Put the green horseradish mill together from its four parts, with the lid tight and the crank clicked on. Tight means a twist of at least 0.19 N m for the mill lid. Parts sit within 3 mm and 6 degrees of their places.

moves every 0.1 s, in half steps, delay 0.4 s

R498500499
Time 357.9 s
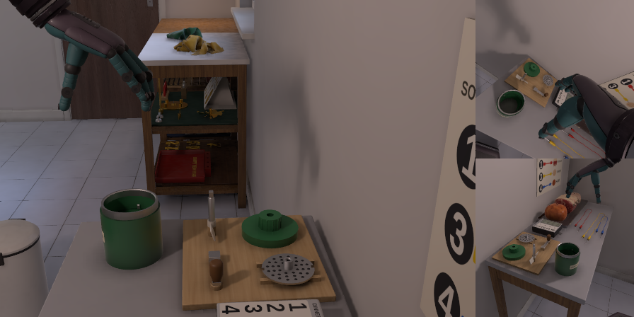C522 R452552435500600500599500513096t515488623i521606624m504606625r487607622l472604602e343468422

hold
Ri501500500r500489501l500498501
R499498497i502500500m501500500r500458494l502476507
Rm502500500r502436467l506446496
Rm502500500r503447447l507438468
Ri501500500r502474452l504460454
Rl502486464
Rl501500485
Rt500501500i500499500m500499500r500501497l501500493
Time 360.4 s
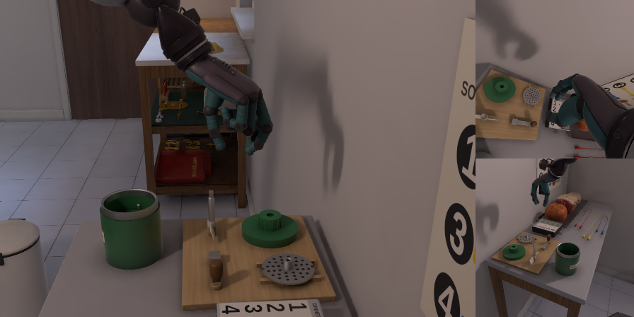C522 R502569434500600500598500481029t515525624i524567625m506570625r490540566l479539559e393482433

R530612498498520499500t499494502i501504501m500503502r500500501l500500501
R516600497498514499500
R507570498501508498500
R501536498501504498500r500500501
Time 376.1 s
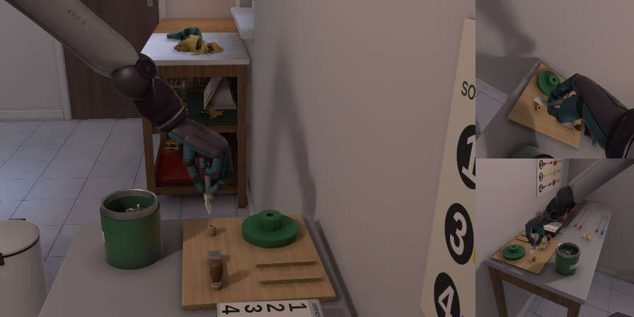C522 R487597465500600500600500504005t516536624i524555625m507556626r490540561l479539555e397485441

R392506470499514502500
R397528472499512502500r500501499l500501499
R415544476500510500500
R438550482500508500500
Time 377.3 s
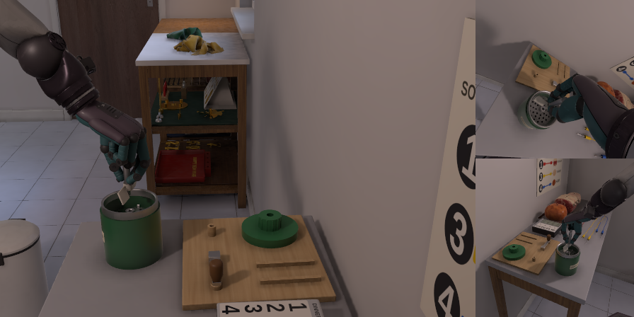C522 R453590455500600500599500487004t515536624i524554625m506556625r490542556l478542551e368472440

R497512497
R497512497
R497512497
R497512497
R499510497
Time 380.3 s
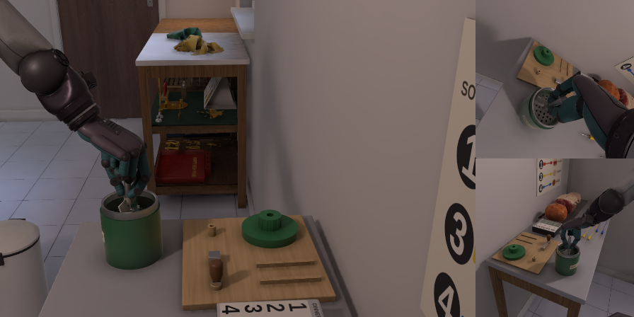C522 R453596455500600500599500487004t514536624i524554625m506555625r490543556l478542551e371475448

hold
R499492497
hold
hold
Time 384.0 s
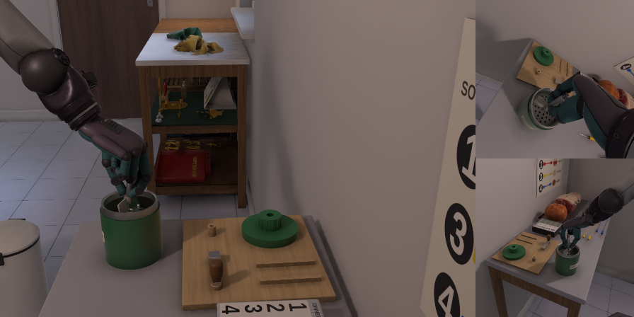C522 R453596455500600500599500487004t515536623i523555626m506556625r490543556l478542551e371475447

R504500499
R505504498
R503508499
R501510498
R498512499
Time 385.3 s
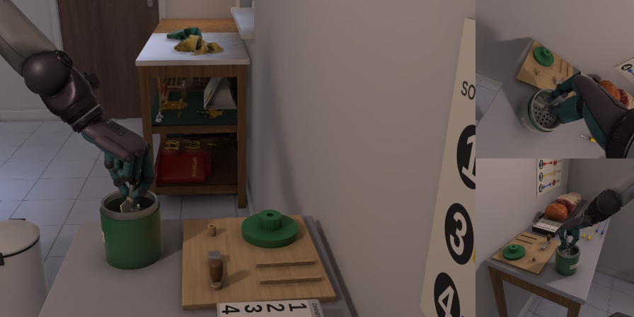C522 R454597455500600500599500487004t515537623i524555626m506556625r490543556l478542551e372476448

R497486497
R497486497
R499490497
R499496497
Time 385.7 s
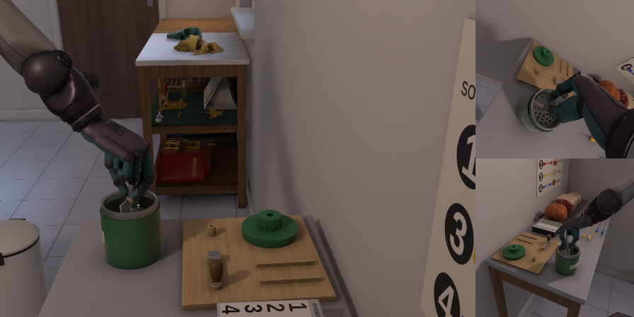C522 R454597455500600500599500487004t515536624i524555626m506556625r490543556l478542551e372476448

hold
hold
hold
R498502495
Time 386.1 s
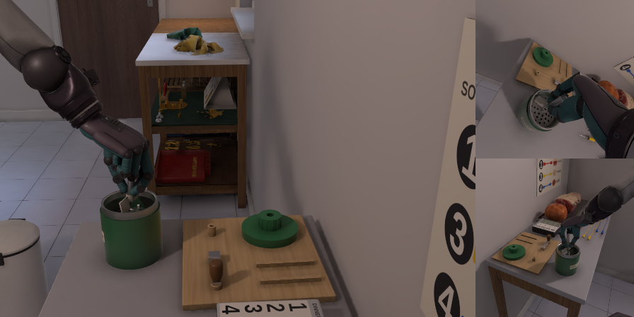C522 R454595455500600500599500487004t515536624i524555626m506556625r490543556l478542551e371475446

R498506495
R498508495
R499510497
R498510499
R499512497
R497512497
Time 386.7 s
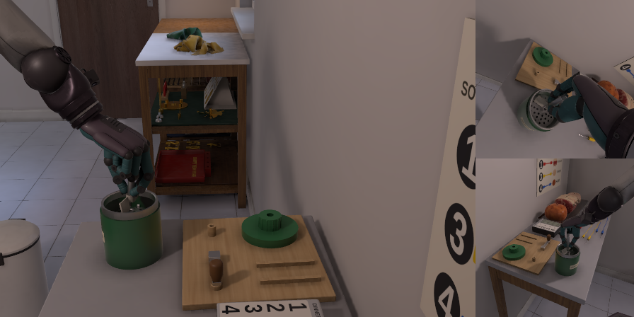C522 R454595455500600500599500487004t515536624i524555626m506556625r490543556l478542551e372475446

R497512497
R498512499
R499510497
R499496497
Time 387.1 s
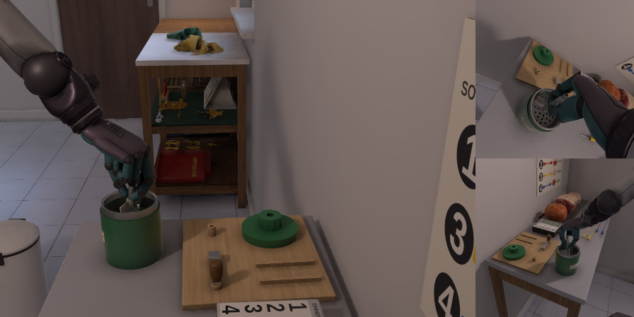C522 R454598454500600500599500487004t515536624i524555626m506556625r490543556l478542551e372476450

hold
R499496497
hold
hold
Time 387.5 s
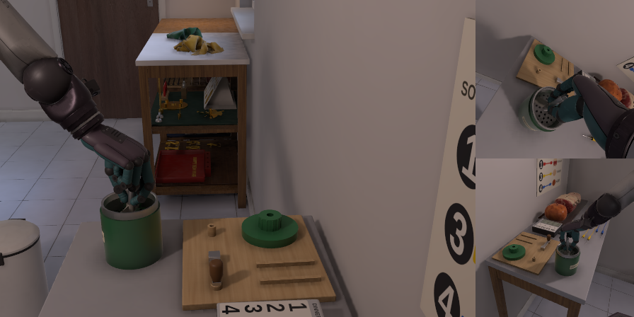C522 R454600454500600500599500487004t515536624i523555625m506555625r490543556l478542551e373478454

hold
R494498498500488500500
R491498497500478500500
R491498497500480500500
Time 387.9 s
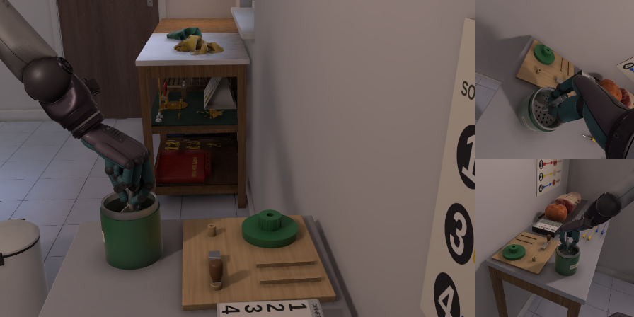C522 R454599454500600500599500487004t515536624i523555625m506556625r490543556l478542551e373477453

hold
hold
hold
Rt500505498m500498500
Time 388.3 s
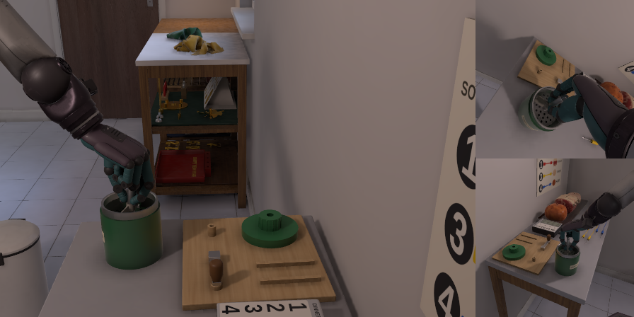C522 R454599454500600500600500492004t515536624i523555625m506556625r490543556l478542551e372477454

R499496497t500502500i500499500m500499500
R499494497t500499500i500501500m500501500
R499490497t500497500i500503500m500504500
R499474497t500495500i500505500m500505500
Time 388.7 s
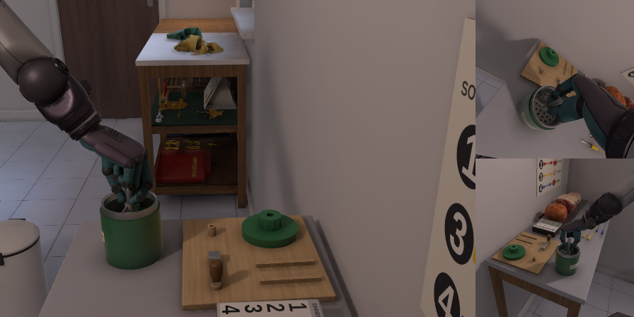C522 R453599454500600500600500497004t515536624i523555625m506556625r490543556l478542551e372478455

R499458497t500483499i501519499m500518499r500498503l501498502
R499432496t500479500i500523500m500522500r500497504l500499503
R499406497t500483500m500518500r500498507l501498506
R503384499500494500500l500499504
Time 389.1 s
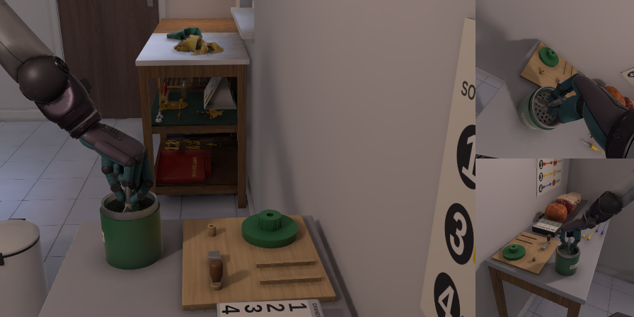C522 R453598454500600500600500497009t515534624i524557626m506558625r490543556l478542551e372477452

R512374502500484500500r500499503
R533384508500478500500r500500502l500500502
R567410513502474501500r500500502
R596448517502474501500r500500502
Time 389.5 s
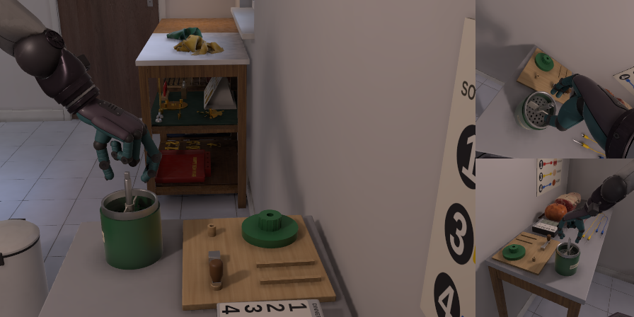C522 R454585454500600500600500497050t515514624i524579626m507579625r490540561l479540555e368471434

R614492519500474500500r500500502l500500501
R619528519500474500500
R615554517500474500500l501500501
R611568516500474500500
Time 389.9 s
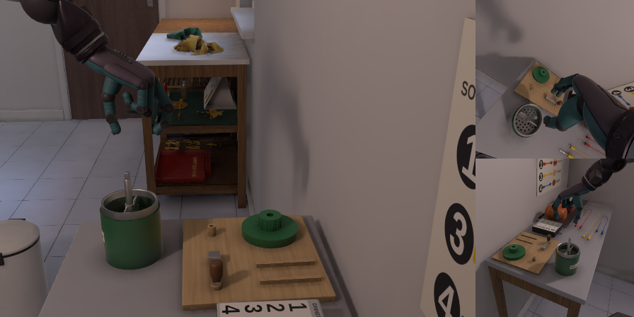C522 R461566456500600500600500509053t515513624i524580626m507580625r490540565l478540558e361469425

R604576518501476498500
R600582516501476498500
R594588516501476498500
R591594513501474498500
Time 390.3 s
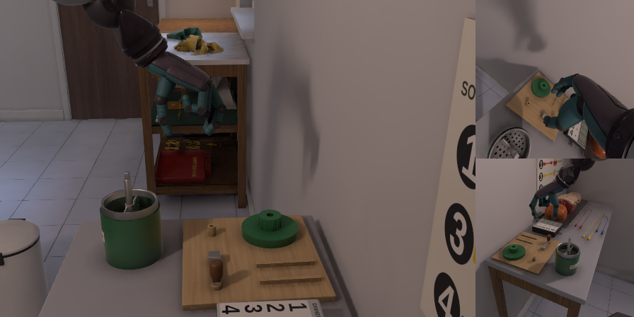C522 R482571460499600500597501525053t515513624i524580626m507580625r490540566l479540559e381475424

R586598514501474498500
R578596513501476498500
R562588511501482498500
R542568506501488498500
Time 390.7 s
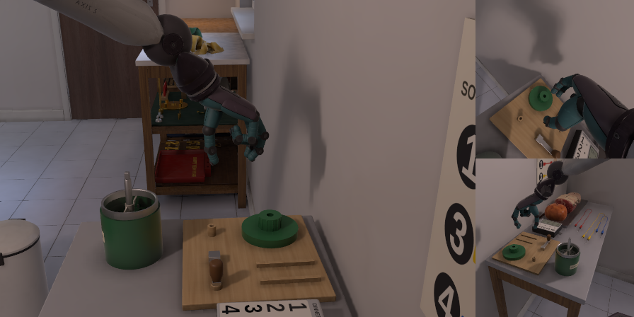C522 R500586463499600500592501539053t515513624i524580626m507580625r490540566l479540559e403488421

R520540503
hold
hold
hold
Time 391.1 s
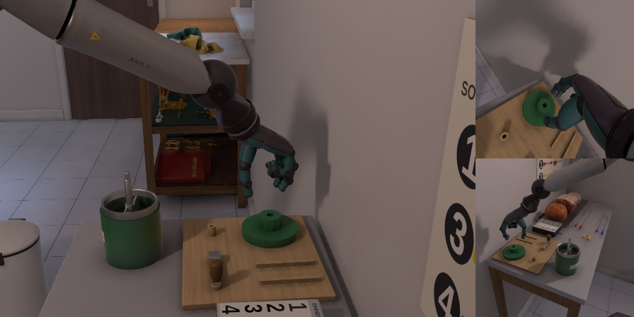C522 R514602466499600500586501551053t515513624i524580626m507580625r490540566l479540559e420506417

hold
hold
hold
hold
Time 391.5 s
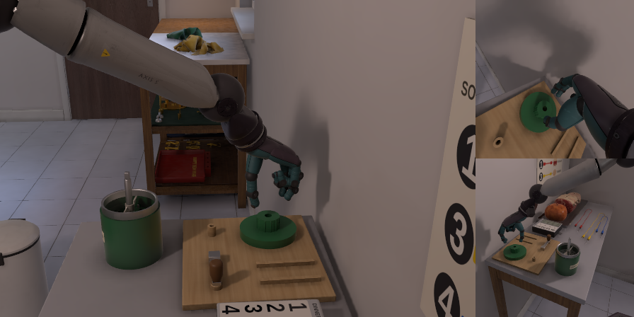C522 R516605466500600501585500553053t515513624i524580626m507580625r490540566l479540559e423512416

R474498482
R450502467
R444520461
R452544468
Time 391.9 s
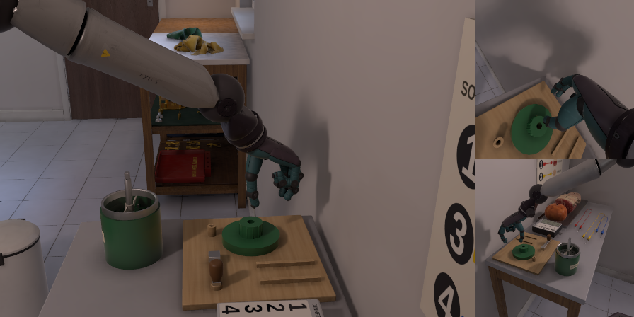C522 R516606466500600500585500553053t515513624i524580626m507580625r490540566l479540559e423512416

R473558482
R486554491
R495532496
R498514499
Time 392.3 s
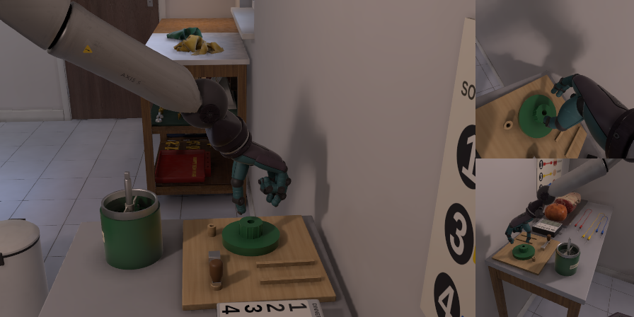C522 R509607461500600501585500553053t515513624i524580626m507580625r490540566l479540559e420507413

R498502499
R498498499498500499500
hold
hold
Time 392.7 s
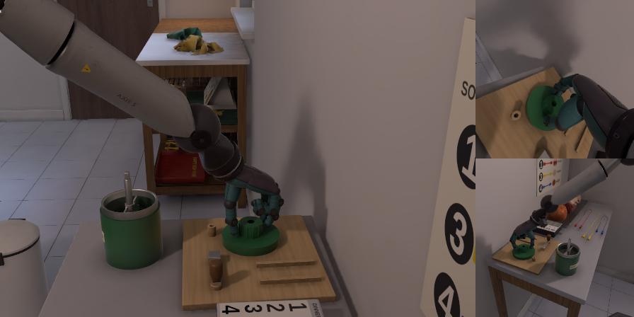C522 R506616460500600500585500553053t515513624i524580626m507580625r490540566l479540559e421510411

Rt500505500i500495500m500495500
hold
Rt500505500i500495500m500495500
Rt500504500i500495500m500495500
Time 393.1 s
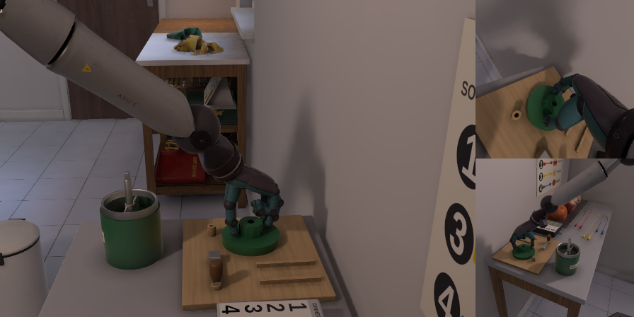C522 R506616460500600500585500553053t515513624i524580626m507580625r490540566l479540559e422510412

Rt500504500i500494500m500495500
Rt500504500i500494500m500495500
Rt500504500i500494500m500495500
Rt501506499i500497499m500498499
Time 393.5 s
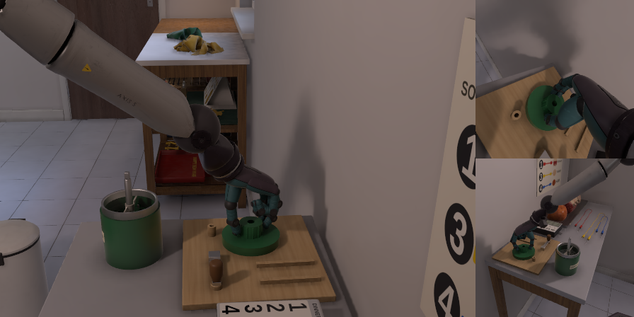C522 R506616460500600500585500553043t515517624i524575626m507575625r490540566l479540559e422510412

Rt502518496i499492498m499493497r500500497l500500498
Rt503530491i498487496m499488495
R498494499500496500500t503531490i498485496m499486495r500500497l500500497
R496474499500486500500t502531490i498483495m500484495r500500497
R490450499500470500500r500500497l501501498
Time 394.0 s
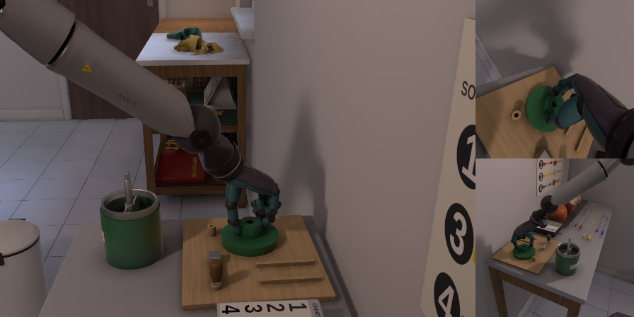C522 R506616460500600500585500553037t515519625i524570626m507571626r490540566l479540559e422510412

R475426498500438500500r500500497l501501498
R462412495502410501500r500500497l500501498
R448406492502392501500
R438408491502384501500m499484494r500501497l500500498
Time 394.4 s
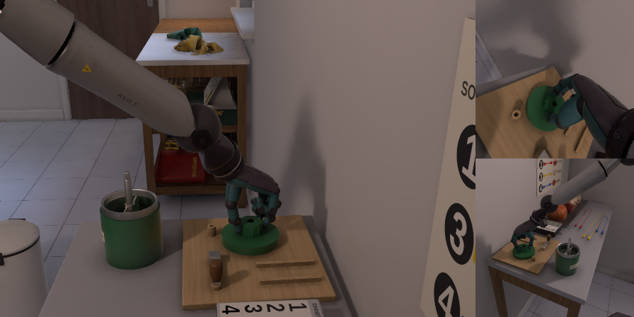C522 R506615460500600499583500555034t515522624i524570625m506571625r490540563l479540556e421510410

R429414492502382501500
R422422492502382501500r500501498l500501498
R418428492502382501500
R413432493501382503500r500501499
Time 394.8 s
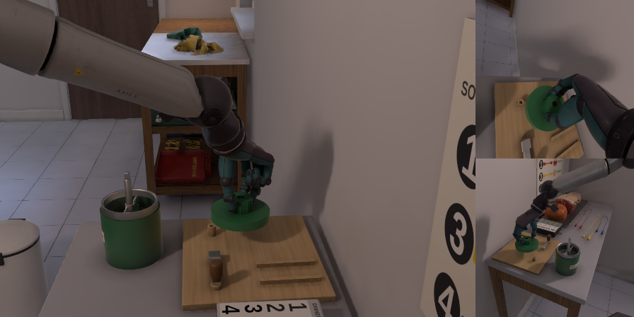C522 R501601459500600499550501587034t515522624i524570625m507571625r490540559l479541554e419515393

R411436494499382502500
R407438493499382502500e516498538
R403444491499380502500r499501499l500500499
R401454491499382504500
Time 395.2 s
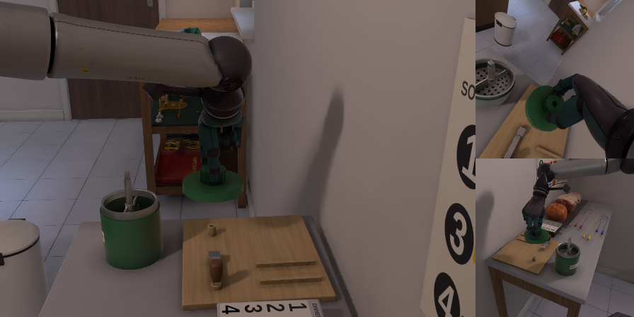C522 R488587457501600500480501598034t515522624i524570625m506571625r490541557l478542552e420520389

R399472492497382503500
R401492492497388501500e489464524
R424524494499412502500e493474521
R453548494499442502500e502494513
